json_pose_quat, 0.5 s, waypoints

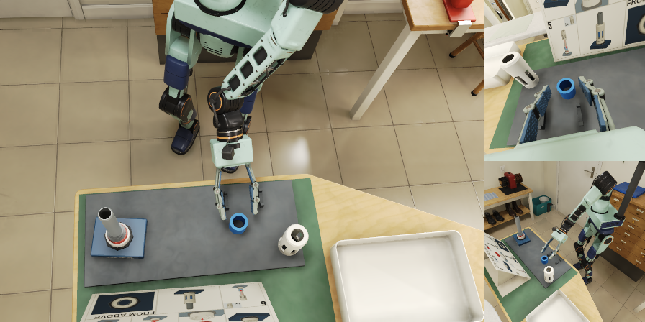R 532 255 80, 69 43 -59, 53 -85 0, 68. Camera 894 275 1216, -39 -5 -92, -34 93 10
{"arm": {"position": [0.532, 0.255, 0.080], "rotation": [0.125, -0.856, -0.245, -0.438], "gripper": 0.068}}

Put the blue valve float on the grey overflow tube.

{"arm": {"position": [0.550, 0.265, 0.040], "rotation": [0.125, -0.856, -0.245, -0.437]}}
